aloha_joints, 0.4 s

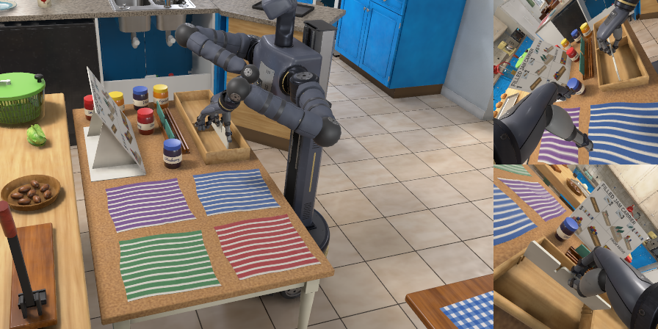R joints 107 -3 -98 129 65 -102 128, 341 64 109, 13 -4 -99, 99 4 12, 0, tips 16 38 124, 22 52 126, 6 51 126, -13 50 122, -27 49 109. L joints 81 75 -57 104 117 -85 -37, 450 320 212, 0 0 -100, -35 94 0, 96, tips 15 12 123, 21 -106 124, 4 -106 125, -13 -107 122, -28 -104 102. Torso joints 582. Base. Camera 1034 1752 1035, -37 -77 -52, -91 41 5
[1.417, 1.313, -0.991, 1.808, 2.045, -1.490, -0.646, 1.00, 0.015, 0.012, 0.123, 0.021, -0.106, 0.124, 0.004, -0.106, 0.125, -0.013, -0.107, 0.122, -0.028, -0.104, 0.102, 1.876, -0.044, -1.703, 2.251, 1.142, -1.783, 2.226, 0.00, 0.016, 0.038, 0.124, 0.022, 0.052, 0.126, 0.006, 0.051, 0.126, -0.013, 0.050, 0.122, -0.027, 0.049, 0.109, 0.582, 0.000, 0.000, 0.000]

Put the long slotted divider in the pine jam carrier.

[1.417, 1.313, -0.991, 1.808, 2.045, -1.491, -0.645, 1.00, 0.015, 0.012, 0.123, 0.021, -0.106, 0.124, 0.004, -0.106, 0.125, -0.013, -0.107, 0.122, -0.028, -0.104, 0.102, 1.827, -0.044, -1.693, 2.245, 1.112, -1.824, 2.217, 0.00, 0.016, 0.067, 0.111, 0.019, 0.031, 0.115, 0.005, 0.041, 0.120, -0.013, 0.048, 0.121, -0.028, 0.050, 0.109, 0.582, 0.000, 0.000, 0.000]
